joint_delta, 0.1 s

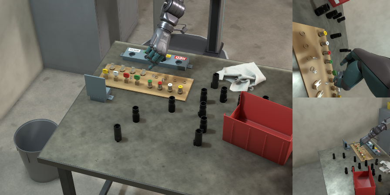R joints -13 78 210 -36 -38 0, 849 100 94, 21 -53 -82, 93 37 1, 22, tips 15 19 122, 15 76 123, 6 37 87, -8 31 78, -18 32 70. Torso joints 676. Base. Camera 2236 578 1192, -71 -26 -66, -32 95 -3

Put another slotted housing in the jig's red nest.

R531517551632492421499t500499500i500500500m500499500r500500499l500500500 B500500500
